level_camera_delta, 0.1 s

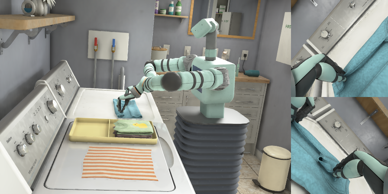R -70 515 1833, -34 94 -4, -94 -34 -9, 0, tips 13 35 105, 19 44 106, 3 37 105. L -94 520 1629, -17 99 -1, 98 17 9, 0, tips 12 -32 106, 16 -44 106, 2 -40 106. Base. Camera 529, 2 26 97, 100 -8 0

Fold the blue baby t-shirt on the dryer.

R500500500500500500501t501495497i499508499m500518501 L500500500500500500513t501508498i501488500m500484499 B500500500
